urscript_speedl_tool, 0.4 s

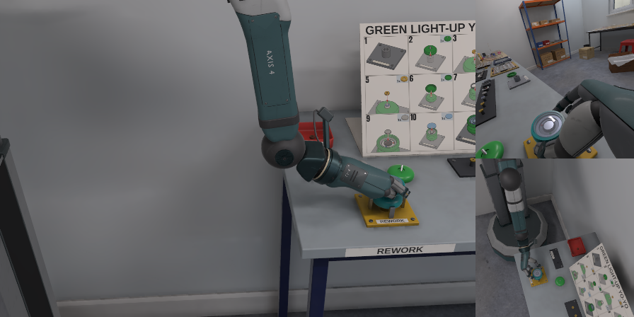R 275 565 789, 59 60 54, 68 0 -74, 34, tips 14 13 124, 15 78 125, 6 45 63. Camera 627, -1 53 85, 100 2 0

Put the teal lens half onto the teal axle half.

speedl(in_tool([0.005, -0.003, -0.004, 0.03, -0.09, -0.04]), a=5)
rq_move(161)
set_thumb([-0.002, -0.042, 0.004])
set_index([-0.003, 0.040, 0.005])
set_middle([0.000, 0.000, 0.000])
